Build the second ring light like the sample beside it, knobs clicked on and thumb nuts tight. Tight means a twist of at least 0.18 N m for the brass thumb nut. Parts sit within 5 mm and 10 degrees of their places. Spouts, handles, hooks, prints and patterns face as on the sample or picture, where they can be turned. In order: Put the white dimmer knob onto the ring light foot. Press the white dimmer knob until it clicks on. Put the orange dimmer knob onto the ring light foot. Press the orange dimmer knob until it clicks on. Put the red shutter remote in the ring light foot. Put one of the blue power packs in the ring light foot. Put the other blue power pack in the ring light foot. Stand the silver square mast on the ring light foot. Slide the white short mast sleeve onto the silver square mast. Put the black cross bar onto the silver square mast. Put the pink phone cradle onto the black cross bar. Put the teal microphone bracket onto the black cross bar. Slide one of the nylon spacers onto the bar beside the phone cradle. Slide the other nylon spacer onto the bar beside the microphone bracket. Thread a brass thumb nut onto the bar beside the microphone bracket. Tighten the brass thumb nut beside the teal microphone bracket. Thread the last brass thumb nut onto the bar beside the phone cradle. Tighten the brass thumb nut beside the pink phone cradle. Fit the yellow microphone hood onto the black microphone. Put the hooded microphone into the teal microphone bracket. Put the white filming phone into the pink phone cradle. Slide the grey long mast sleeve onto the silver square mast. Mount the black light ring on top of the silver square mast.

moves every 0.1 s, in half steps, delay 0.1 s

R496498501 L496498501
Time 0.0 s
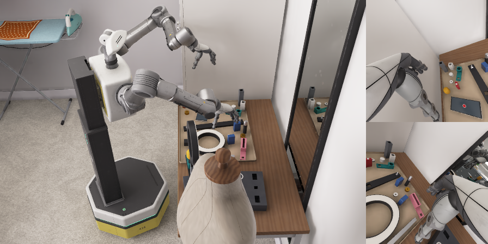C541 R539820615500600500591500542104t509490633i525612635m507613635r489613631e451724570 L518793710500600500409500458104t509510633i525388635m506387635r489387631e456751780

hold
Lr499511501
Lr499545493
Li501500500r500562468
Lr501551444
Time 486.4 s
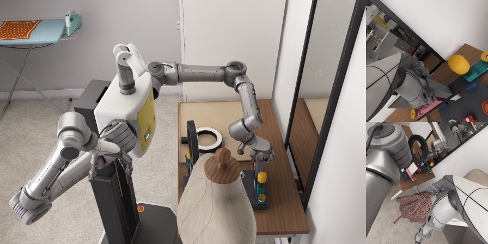C541 R429737460492597479588517545104t509490633i525612635m507613635r489613631e365749440 L576823550502599516400501507038t514476634i526423635m507422635r489457570e551756630

L497492501500498500500
L497482501500496500500
L498460499500490500500
L498436499499482497500
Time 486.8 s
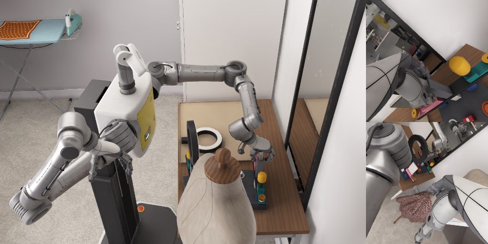C541 R429737460492597479588517545104t509490633i525612635m507613635r489613631e365749440 L576819549501599516400500503038t514477634i526423635m507422635r489456571e551754629

L498416506499472497500
L498404516501466498500e499420478
L500402530501462498500t499503500i500496500m500496500e494392487
L502406541501462496500t499504500e487382495
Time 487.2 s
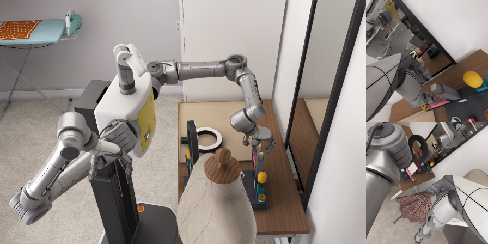C541 R429737460492597479588517545104t509490633i525612635m507613635r489613631e365750440 L576800552499599516402502480039t514477634i526421635m507421635r489456571e551738626

L503420552501462498500e482394502
L505428559501460498500e478406507
L504436565501460498500m500499500e476416513
L502444566501460498500e475424517
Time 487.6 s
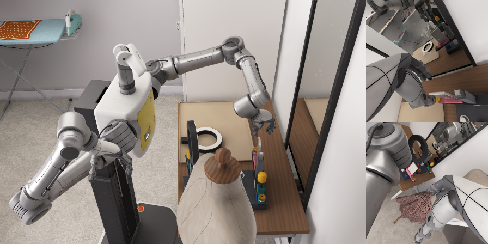C541 R429737460492597479588517545104t509490633i525612635m507613635r489613631e365749440 L577785563497599515411505454046t513480634i526419635m507418635r489456571e547718628

L501450570501460498500e472430518
L499454570501460496500e471434517
L495458568501462496500e471438517
L491460569501462498500e469440517
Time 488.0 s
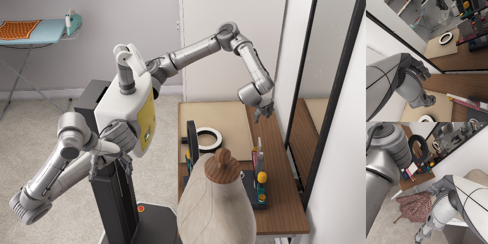C541 R429737460492597479588517545104t509490633i525612635m507613635r489613631e365749440 L577776577496599514428507431046t513481634i526419635m507418635r489456571e541704633

L488464570501460498500e467444516
L486468569501460498500e465446515
L484472569501460498500e467452516
L480474569501460498500e471462522
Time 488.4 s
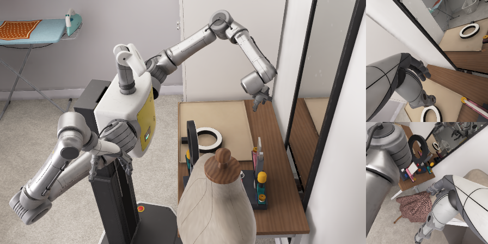C541 R429737460492597479588517545104t509490633i525612635m507613635r489613631e365749440 L574769590494599512451507413046t513481634i526419635m507418635r489456571e533692637

L478482569501462498500e473468522
L473490569501462498500e478478526
L472500567501460498500
L471510564501460498500
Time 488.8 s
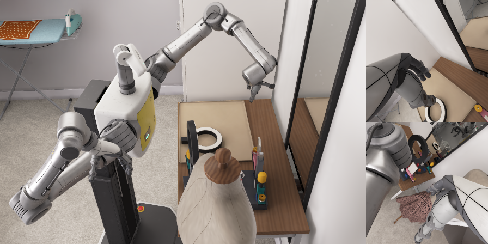C541 R429737460492597479588517545104t509490633i525612635m507613635r489613631e365749440 L569767604493599510477508403046t513481634i526419635m507418635r489456571e529688644

L471524558501462498500
L469534553501462498500
L471542547501462498500
L473548541501460498500
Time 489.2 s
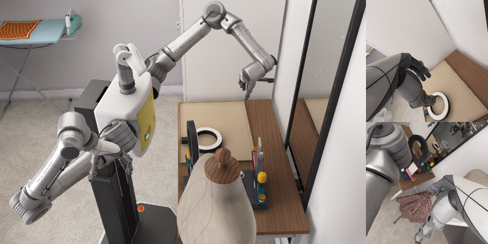C541 R429737460492597479588517545104t509490633i525612635m507613635r489613631e365750440 L563774614493599508505508400046t513481634i526419635m507418635r489456571e529692651

L472552537501462498500e510524519
L473558533501462498500e512532521
L475558529499462497500e514540526
L475560529499460497500
